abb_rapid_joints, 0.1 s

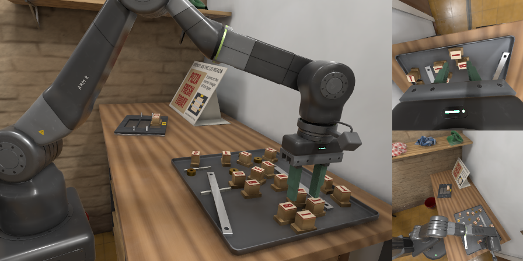R joints 33 46 61 0 74 -107, 535 -381 85, 0 1 -100, -96 26 0, 43. Torso joints 444. Base. Camera 78 -677 365, 51 80 -31, 85 -52 5
MoveAbsJ [32.6,45.6,60.9,0.2,73.6,-107.4], vmax, fine, tool0;
g_MoveTo 42.8;
Set_torso [443.6];
Set_base [0.0,0.0,0.0];

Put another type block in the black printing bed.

MoveAbsJ [33.9,46.8,58.8,0.0,74.3,-108.5], vmax, fine, tool0;
